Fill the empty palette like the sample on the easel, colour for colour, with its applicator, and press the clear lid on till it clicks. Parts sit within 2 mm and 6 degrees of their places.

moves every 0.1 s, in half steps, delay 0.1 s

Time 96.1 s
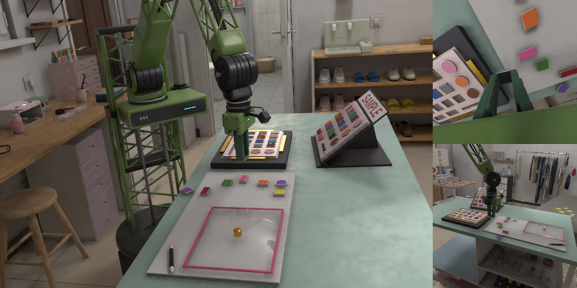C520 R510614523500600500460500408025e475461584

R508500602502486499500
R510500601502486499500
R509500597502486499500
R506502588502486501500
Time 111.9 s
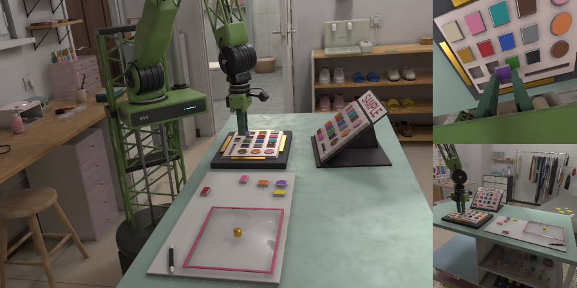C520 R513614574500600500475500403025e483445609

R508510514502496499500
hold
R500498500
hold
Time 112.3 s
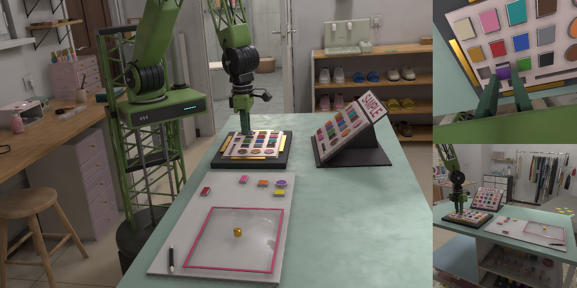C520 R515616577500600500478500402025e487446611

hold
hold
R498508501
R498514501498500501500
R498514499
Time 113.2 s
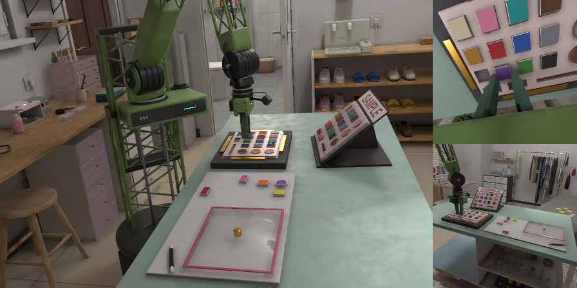C520 R515619577500600499478499402025e488448609

hold
hold
hold
R500500500500500500510
R500500500500500500505
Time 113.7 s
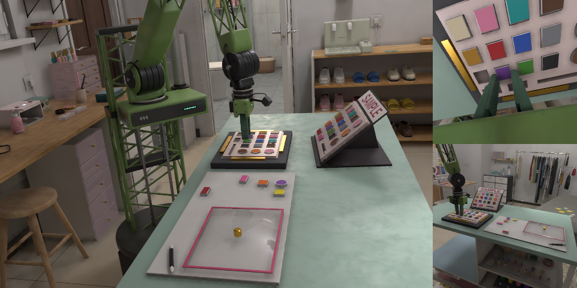C520 R515620577500600499478499402025e488448609

hold
hold
R500494500
R500482500
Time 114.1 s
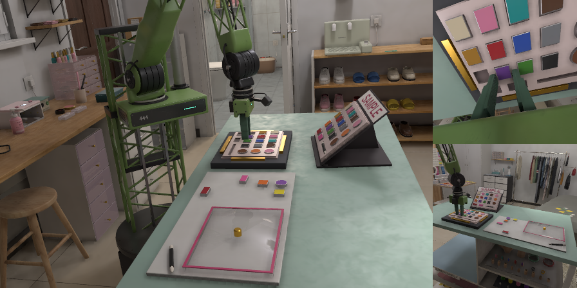C520 R515620577500600499478500402030e488448609

R501476483
R504480449
R506490419500502500500
R508496404
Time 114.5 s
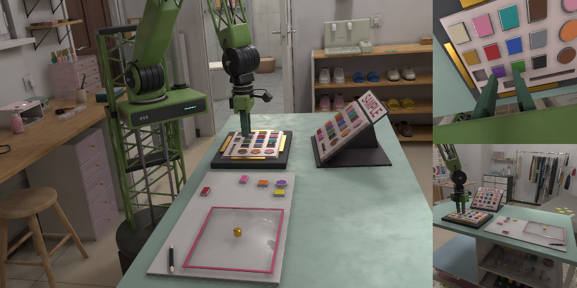C520 R515615572500600499478499403030e485447609

R508498396
R509500393500502500500
R508500396
R510500395
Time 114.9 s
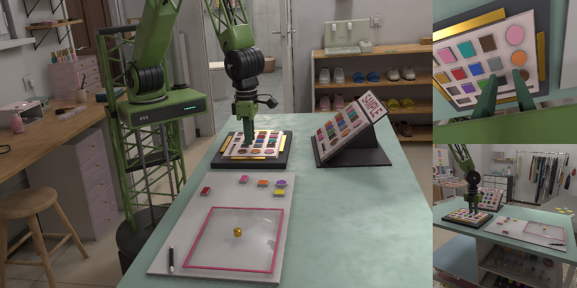C520 R517615549500600500476500403030e483452599

R507500394500502500500
R507502394
R509502393
R510500395
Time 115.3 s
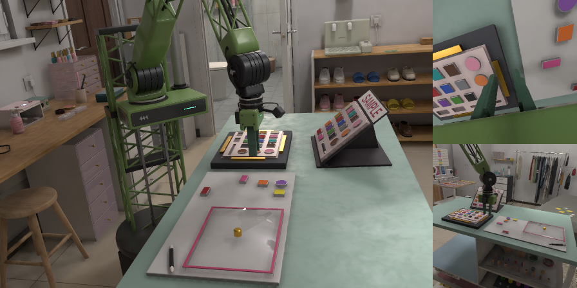C520 R518615526500600501475501403030e481461587

R508502398498502499500
R508504404
R505508424498502501500
R504512449
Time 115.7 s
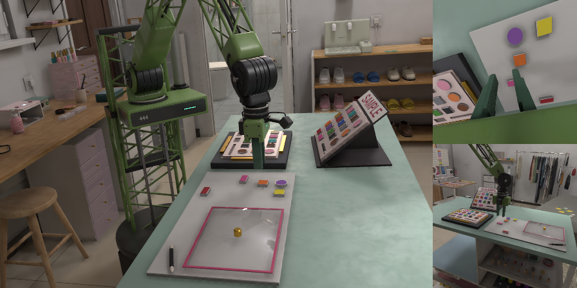C520 R520615504500600500475500403030e480471577

R503512474
R502506491
hold
hold
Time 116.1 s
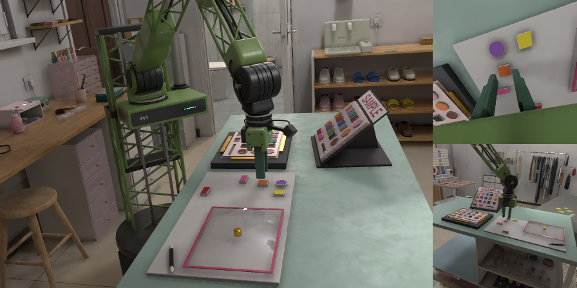C520 R520617496500600500474500403030e481476573

hold
R500518500500500500505
R501534502
R500534500
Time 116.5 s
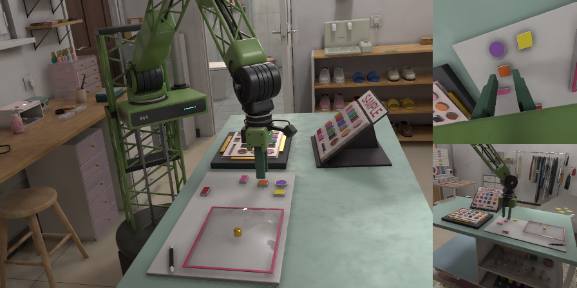C520 R520618497500600500474500403031e481477572

R500520500
R500510500
hold
hold
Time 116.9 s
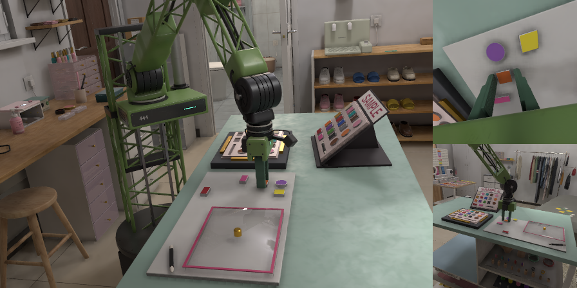C520 R520624497500600500474500403035e482480570

hold
R500502500500500500465
hold
hold
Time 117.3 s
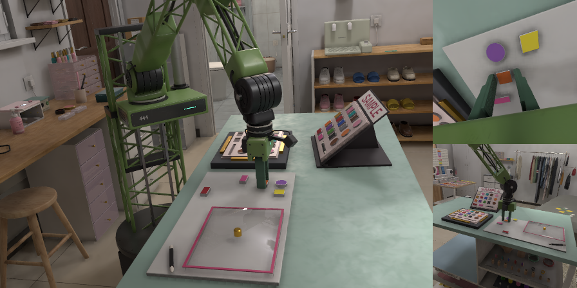C520 R520624497500600500474500403033e482480570

hold
hold
hold
R500498500
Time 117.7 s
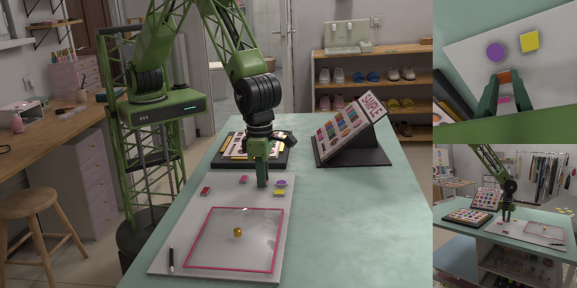C520 R520624497500600500474500403025e482480570

R500486500
R499470504
R500460529
R499458556
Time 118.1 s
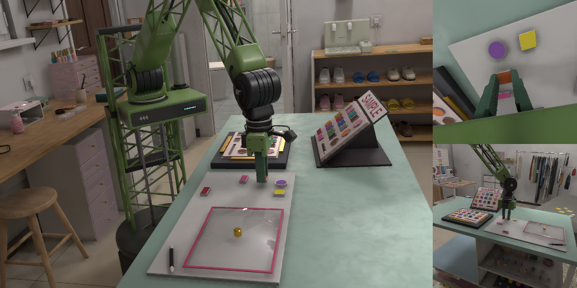C520 R520620498500600500474500403025e481478572

R498468582500498500500
R498484596
R498494602
R499498604
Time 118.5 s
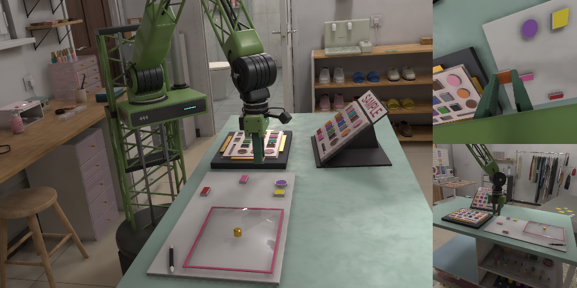C520 R520614516500600499475499403025e481466582

R497498605502498499500
R497500605
R499498604
R499498604502498501500
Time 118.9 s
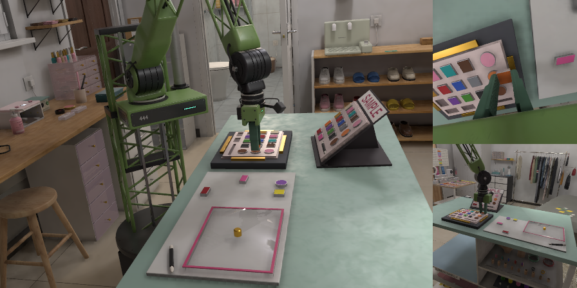C520 R520614537500600499475499403025e483457593

R499500604
R499500604
R499500604500498500500
R498500602
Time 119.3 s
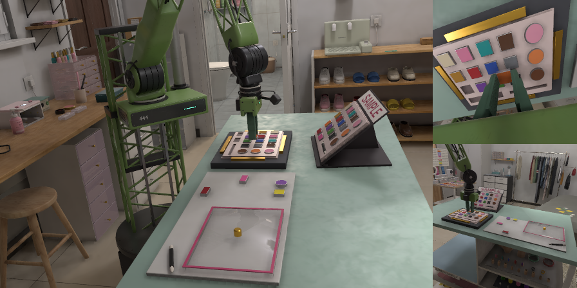C520 R520614563500600500476500403025e486450604

R496502597
R498504588
R500508565
R500512537
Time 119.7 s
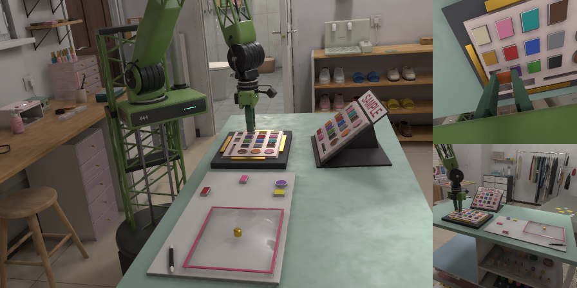C520 R519615583500600499477499403025e489445615

R500510515
R499504504
hold
hold
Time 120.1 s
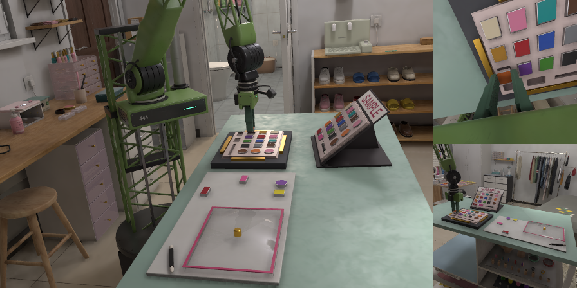C520 R519616586500600500477500403025e491445616

R500506500500498500500
R499512498
R499514498
R498510501
R501508502
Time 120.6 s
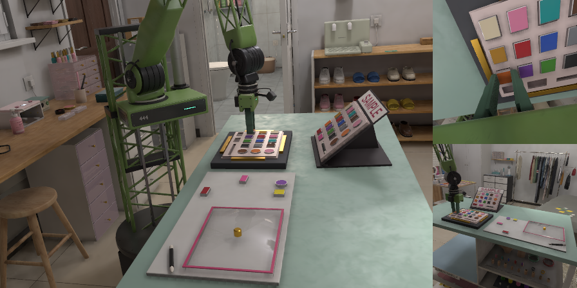C520 R519618586500600500478500402025e492446615

R500506500
R500504500
hold
hold
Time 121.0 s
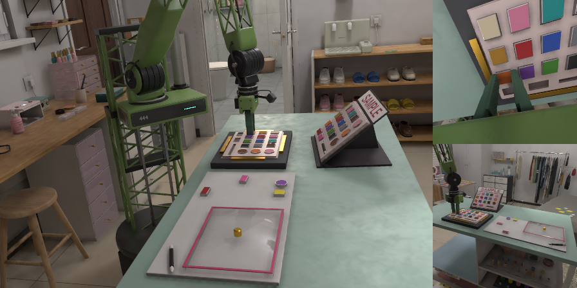C520 R519620586500600500478500402025e493447614

hold
R500500500500500500510
R500500500500500500505
hold
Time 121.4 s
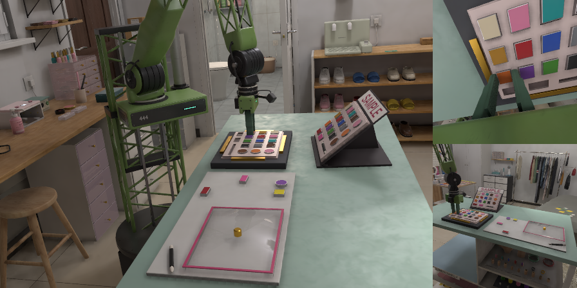C520 R519619586500600500478500402032e493447614

hold
R499500498
R499490498
R498478494
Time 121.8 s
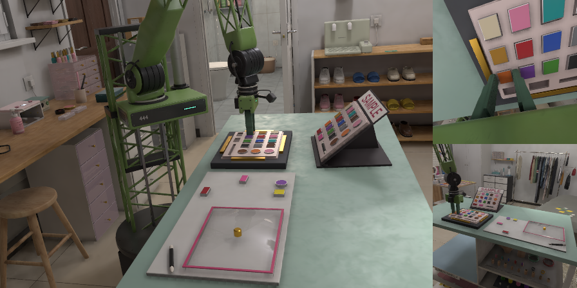C520 R519619586500600500478500402030e493447614

R495476466
R493482431
R491492409502502499500
R488496399
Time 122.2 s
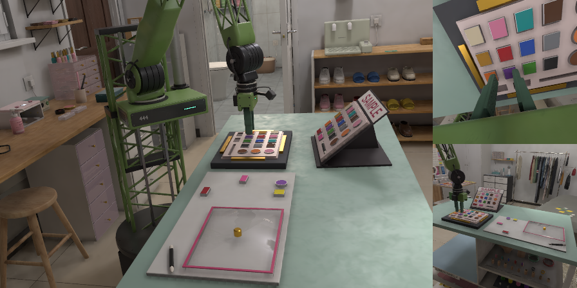C520 R518615576500600500478500402030e488446613

R486498394498502501500
R488500393498502501500
R488500393500502500500
R486500392500504500500
